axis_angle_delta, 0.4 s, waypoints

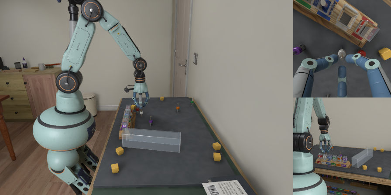R 353 58 89, 1 0 -100, -1 100 0, 19, tips 0 -18 146, 15 8 147, -15 9 146. Base. Camera 392 -961 529, 0 93 -36, 100 0 -2

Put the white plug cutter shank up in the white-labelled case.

position: 0.1 0.0 -1.6; gripper: 0.8; thumb: 0.0 0.5 0.0; index: -0.5 -0.3 0.0; middle: 0.4 -0.2 0.0
